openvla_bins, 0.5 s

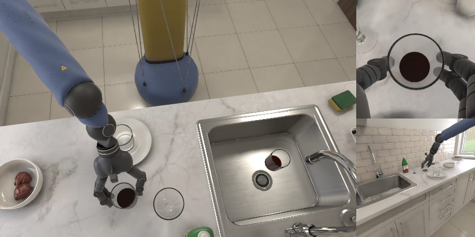R -176 246 756, 11 85 51, -97 20 -13, 71, tips 0 -49 177, 15 45 178, -15 45 178. Camera 1772, 3 -43 -90

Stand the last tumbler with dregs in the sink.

128 125 122 128 128 128 89 128 139 125 128 122 126 128 121 126
